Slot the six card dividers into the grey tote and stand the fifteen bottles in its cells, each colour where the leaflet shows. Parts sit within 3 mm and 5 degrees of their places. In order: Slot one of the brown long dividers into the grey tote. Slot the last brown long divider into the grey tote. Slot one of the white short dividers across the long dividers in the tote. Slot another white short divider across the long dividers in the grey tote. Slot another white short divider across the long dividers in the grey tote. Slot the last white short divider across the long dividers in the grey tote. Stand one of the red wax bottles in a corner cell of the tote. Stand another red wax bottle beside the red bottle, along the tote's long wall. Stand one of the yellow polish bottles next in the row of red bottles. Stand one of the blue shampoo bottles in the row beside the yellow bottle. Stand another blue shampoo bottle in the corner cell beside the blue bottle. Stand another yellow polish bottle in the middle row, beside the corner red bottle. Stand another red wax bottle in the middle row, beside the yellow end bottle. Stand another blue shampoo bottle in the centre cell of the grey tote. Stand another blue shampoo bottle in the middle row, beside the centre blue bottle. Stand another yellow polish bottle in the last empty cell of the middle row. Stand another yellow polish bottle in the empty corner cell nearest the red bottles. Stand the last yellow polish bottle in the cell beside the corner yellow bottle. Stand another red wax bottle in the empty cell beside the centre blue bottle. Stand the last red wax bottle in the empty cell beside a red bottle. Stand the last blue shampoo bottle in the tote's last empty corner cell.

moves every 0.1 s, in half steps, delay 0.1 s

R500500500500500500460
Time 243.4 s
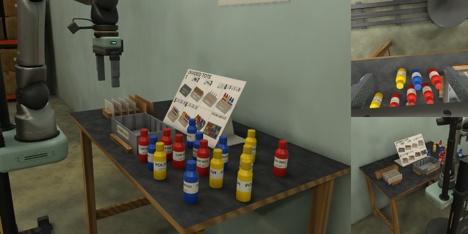C517 R450542474500600500448500585110e378471528

R503504512500500500460
R508508535500498500460
R511512564500494500460
R517518588500488500460
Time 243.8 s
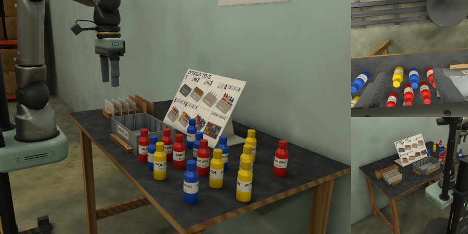C517 R451544481500600500446500584041e376471530

R518522602500484500480
R519522606500482500500
R514522606500480500500
R514522606500476500500
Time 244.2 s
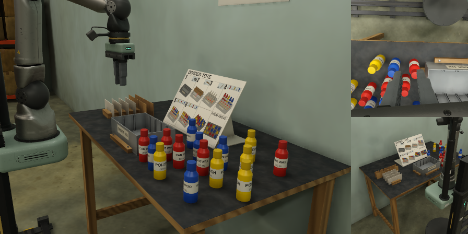C517 R455548501500600500437500577021e373470533

R514522606502474499500
R514522606502474499500
R510522607501474502500
R508522608500474500500
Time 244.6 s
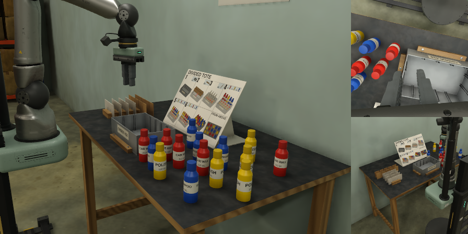C517 R458553525500600500423500563021e371470536

R507524606502474499500
R504524606502474499500
R504522606500474500500
R506522607500474500500
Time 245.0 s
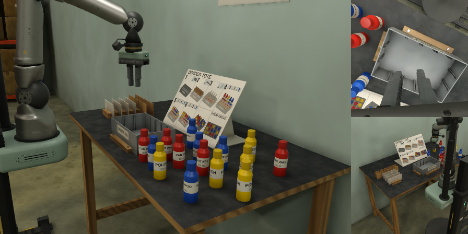C517 R459559552500600499410500544021e374471538

R503522607501474502500
R500524606501474502500
R498524607502474499500
R497522608502474499500
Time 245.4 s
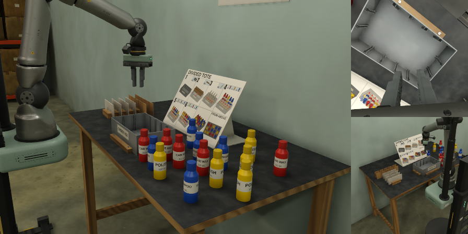C517 R459564576500600500403500525021e383472542

R496522606502474499500
R496522606502474499500
R491524607500474500500
R491524607500474500500e554522530
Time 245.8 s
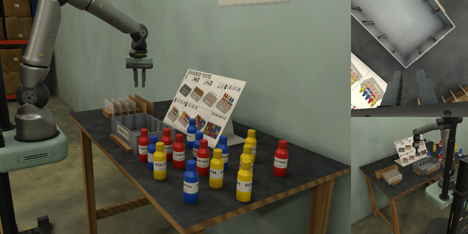C517 R458569600500600500400500505021e393475548

R491522607500474500500
R490522605502474499500
R485524608502474499500
R483524605500474500500
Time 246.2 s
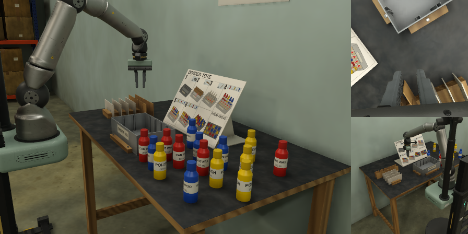C517 R455574624500600500401500485021e405482558

R483524605500474500500
R483524605502474499500
R483526605502476499500
R479528603500478500500
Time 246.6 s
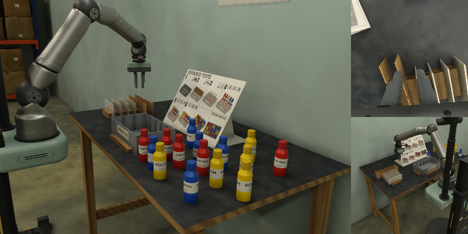C517 R451580648500600500406500466021e413491572

R478534601501482502500
R477538599503484501500
R481546590502488499500
R481552575502492499500
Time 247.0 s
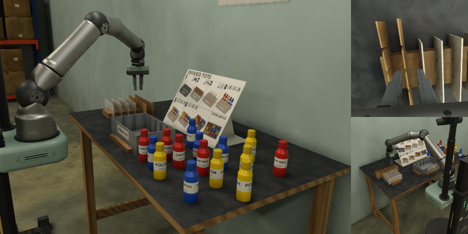C517 R446588669500600500411500454021e416504588

R488548550500496500500
R495538522
R499522506502500499500
R500510500
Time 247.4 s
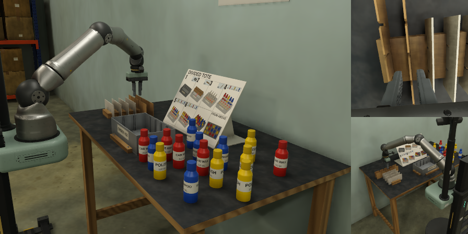C517 R444597676500600499412499453021e417511595

hold
hold
R500502500
R497516499
R497534499
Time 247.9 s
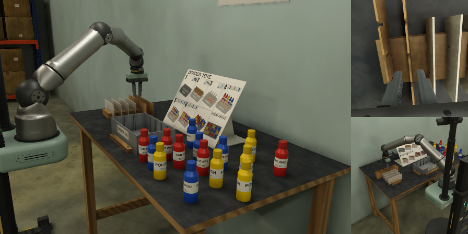C517 R444598676500600500412500453021e417511595

R499544498
R500546500
R500534500
R500518500
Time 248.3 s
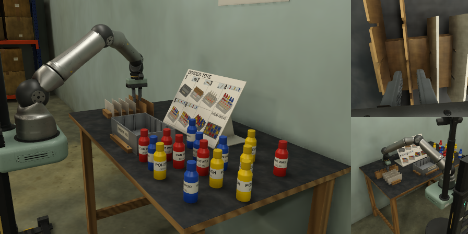C517 R444607676500600500412500453021e418514597

hold
R500502500
R500500500500498500478
hold
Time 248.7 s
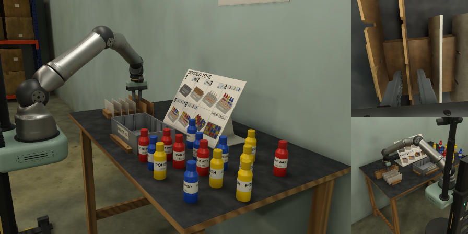C517 R444609676500600500412500452021e418515597

hold
hold
R500498500
R500480500
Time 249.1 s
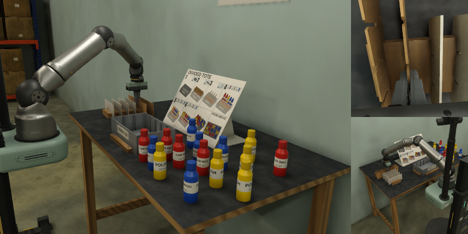C517 R444609676500600500412500452002e418515597

R501458497
R504436483
R508424467
R513428445
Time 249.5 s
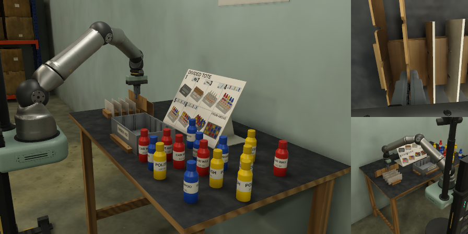C517 R445595672500600500412500452002e417507591

R515442425
R519456413
R522466406501498502500
R521476402e495454423
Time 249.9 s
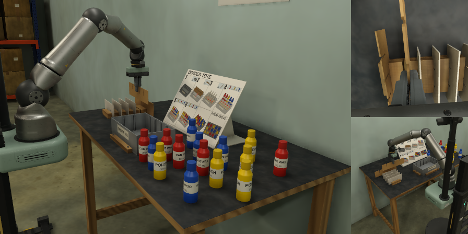C517 R449585654500600501413500451002e415495576

R520480400
R521484402
R521488402501498502500
R522490399
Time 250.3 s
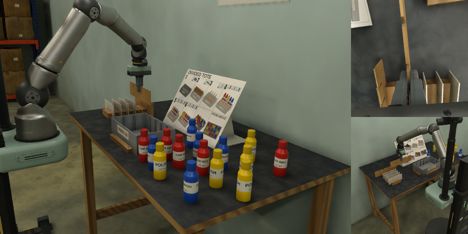C517 R453582635500600501413500451002e412488564

R524490398
R523490401500498500500
R521492402
R520492400501498502500
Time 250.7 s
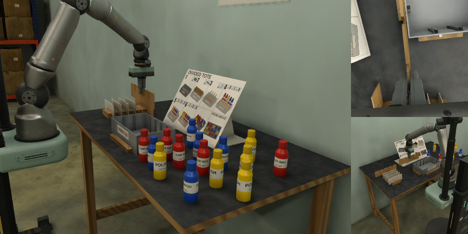C517 R458580612499600502414501450002e406481551

R523492401
R525496400
R522498399498498501500
R520504400
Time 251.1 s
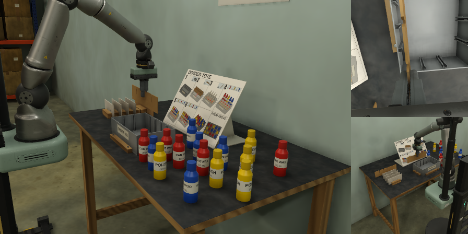C517 R464578587498600503414500448002e399477540

R519512406500498500500
R518520423
R515528444500500500500
R507532470
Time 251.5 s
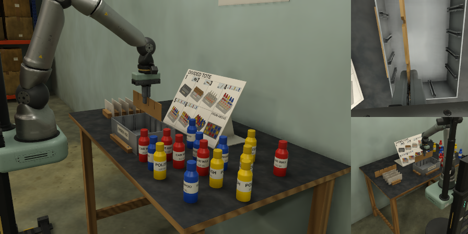C517 R468583570498600503415500448002e399477535

R501528490
R500516500
hold
R500500500
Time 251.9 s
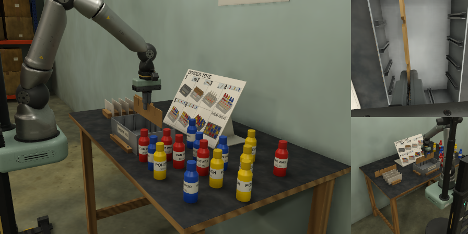C517 R468587568498600503415500448002e401477535

hold
R500502500
R501510502
R501520502
R502520499
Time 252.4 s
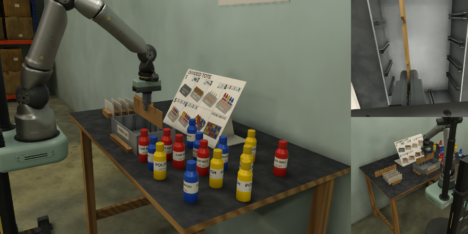C517 R468589568498600503415500448002e402478535

R502514496
R501510497
R499512498
R498518501499500498500
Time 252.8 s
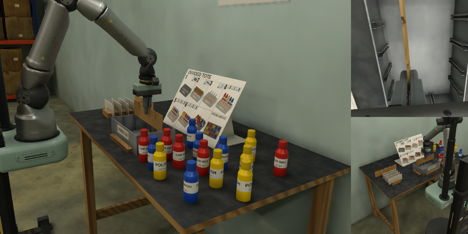C517 R468591568498600503415500448002e404479535

R499524503496500498500
R499530503496500498500
R499538503496500498500
R500546500
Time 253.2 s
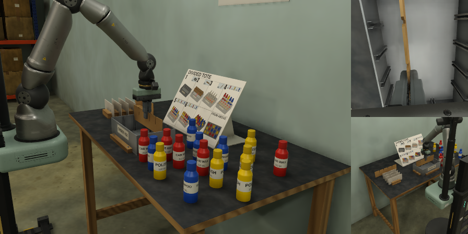C517 R468597568500600501415500448002e407480536

R500550500
R500542500
R500532500
R500522500
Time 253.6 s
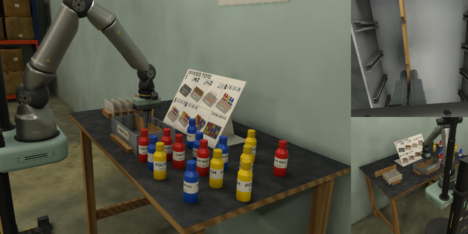C517 R468608568500600500415500448002e414484537

R500514500
hold
hold
hold
R500500500500500500520
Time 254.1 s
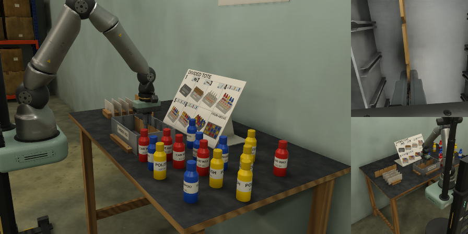C517 R468610568500600500415500448002e415485537

hold
hold
hold
R500488500
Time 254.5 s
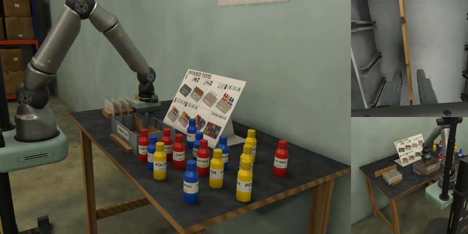C517 R468610568500600500415500448022e415485537

R500468500
R499442506
R496418517
R495412534
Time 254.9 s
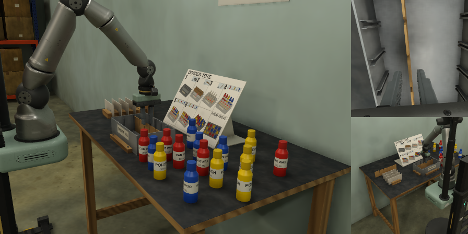C517 R468600569500600500415500448022e410482537

R493424554
R491448576
R487474593500502500500
R488494602e527514528
